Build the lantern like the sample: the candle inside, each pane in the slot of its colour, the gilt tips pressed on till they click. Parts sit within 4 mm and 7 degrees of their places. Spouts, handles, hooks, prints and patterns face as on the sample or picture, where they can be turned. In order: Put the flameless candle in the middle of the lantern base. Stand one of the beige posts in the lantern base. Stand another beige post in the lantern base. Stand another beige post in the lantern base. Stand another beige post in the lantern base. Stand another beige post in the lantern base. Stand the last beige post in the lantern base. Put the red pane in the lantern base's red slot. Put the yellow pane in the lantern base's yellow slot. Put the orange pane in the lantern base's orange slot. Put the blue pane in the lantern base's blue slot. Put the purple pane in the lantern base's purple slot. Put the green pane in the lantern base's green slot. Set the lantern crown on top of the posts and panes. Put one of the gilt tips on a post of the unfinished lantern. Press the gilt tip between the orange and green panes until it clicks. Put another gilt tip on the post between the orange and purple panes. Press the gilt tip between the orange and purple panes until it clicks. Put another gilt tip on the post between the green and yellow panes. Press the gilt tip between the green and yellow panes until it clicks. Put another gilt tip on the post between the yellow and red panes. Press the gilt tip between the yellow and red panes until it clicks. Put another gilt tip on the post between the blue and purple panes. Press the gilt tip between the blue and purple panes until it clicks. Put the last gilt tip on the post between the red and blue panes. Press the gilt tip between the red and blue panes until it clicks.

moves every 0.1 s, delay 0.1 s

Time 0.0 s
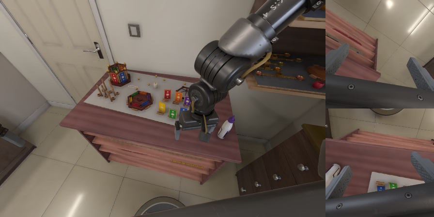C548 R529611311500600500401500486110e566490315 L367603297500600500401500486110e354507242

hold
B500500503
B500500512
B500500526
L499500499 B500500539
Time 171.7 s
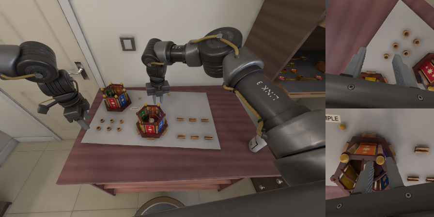C548 R495630374499600501597500522024e541543336 L418618332500600500467500595050e375527294

R500500500500500500500
R500500500500500500476
hold
hold
hold
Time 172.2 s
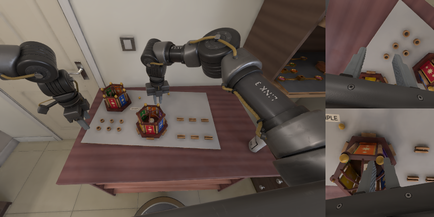C548 R495630374500600500597500522009e540543336 L418618332500600500467500595050e375527294

hold
hold
R501502499
R501507499
R500512500
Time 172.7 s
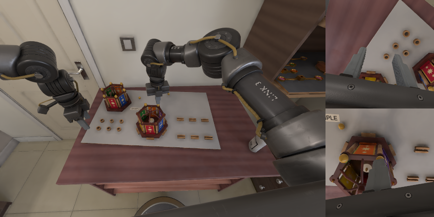C548 R495631374500600500597500522000e540543336 L418618332500600500467501595050e375527294

R500515500
R500518500
R501521500
R501521501
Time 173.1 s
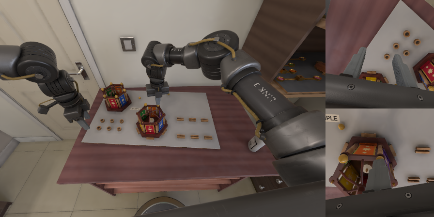C548 R494632375499600502598500522000e540544338 L418618332500600500467500595050e375528296

hold
R502521500
hold
hold
R501516500 L501502506499503500500
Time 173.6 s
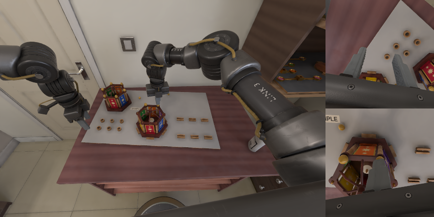C548 R494632376499600502598500522000e540544338 L418618332500600500467500595050e375528296

R501511500 L503503508499507501481
R501501500 L506506512499513502500
R504491499498500500540 L510507515499519503500
R512484497499500500540 L514509519500527505500
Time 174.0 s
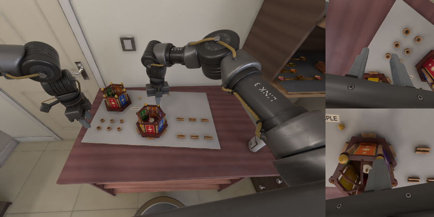C548 R495632374500600501597500522000e540544337 L419619333499600499476501597033e377528297

R523481492500500500540e528478504 L517509521500533506500
R537484486500500500538e544477505 L519511522501537506500
R548487483e556479504 L520512525502539506500
R554490482 L520513527503540506500
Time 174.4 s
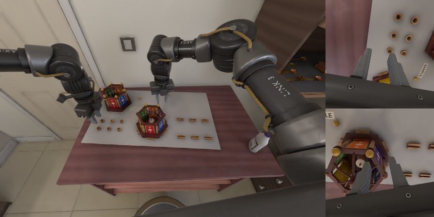C548 R502626371500600501597500522041e550537337 L425623341492600501516501599031e388528305

R555491481 L520512528503540506500e532501516
R556493480 L520513527504540505500e528501513
R556494480 L521513526505540505500
R557494479 L521512527506540504500
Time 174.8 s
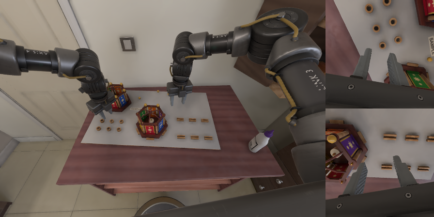C549 R523623364499600501598500522050e574532337 L432628351487599510564501577031e400529311

R556493480 L522512527506540503500e510512507
R552495481 L522512528507540502500e503516505
R546496484 L523514527507540501500e500518504
R538497487e533491483 L522514527507540501500e496522503
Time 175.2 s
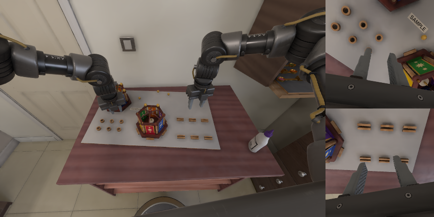C548 R544620356499600501598500522050e596530331 L441633362492597523594500533031e405533314

R531497489e524487485 L523515526507541500500
R521497493e515489489 L523515526507540499500
R512498495 L524515526507540498500e498521502
R506499498 L524518525506540497500e498527502
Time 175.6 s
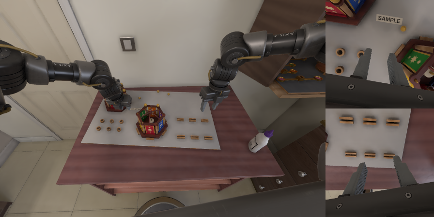C548 R557619352500600500597500522050e607527325 L450639372506594532598500480031e406540315

L524519524506539496500e502528503
L521520521505535496500
L518519517504530496500
L514518512503523496500
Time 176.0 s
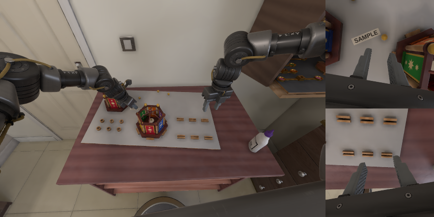C548 R559619351500600500598500522050e609526324 L459646381526591531576500435031e408550317

L510518508502517497500e509527502
L506515505502510498500e506522502
L503512502501505499500
L501506501
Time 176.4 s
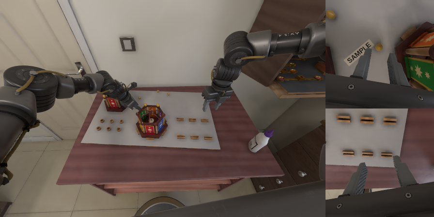C548 R559619352500600500598500522050e608527324 L463653385537589525557500418031e412559318

hold
L500500500
hold
hold
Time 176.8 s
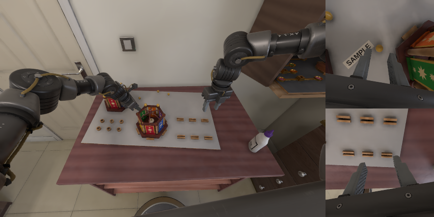C548 R559619352500600500598500522050e608527325 L464655385538589525556500417031e413561318

L500503501
L502506502
L505512503
L508516505
